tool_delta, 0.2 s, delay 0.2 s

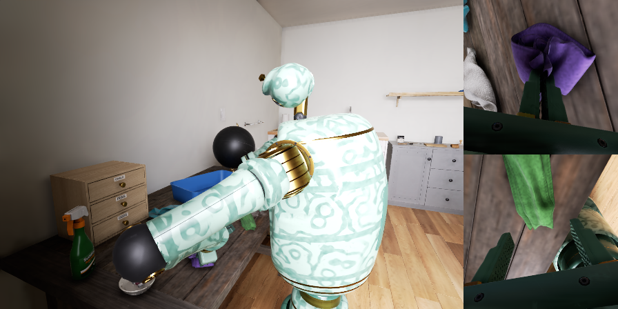R 86 450 1050, 2 100 0, 99 -2 16, 70. L -110 492 779, -28 70 66, 30 71 -64, 5. Base. Camera 539, 0 19 98, 100 0 0

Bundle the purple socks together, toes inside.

R500500500 L513515496501497498501 B500500500
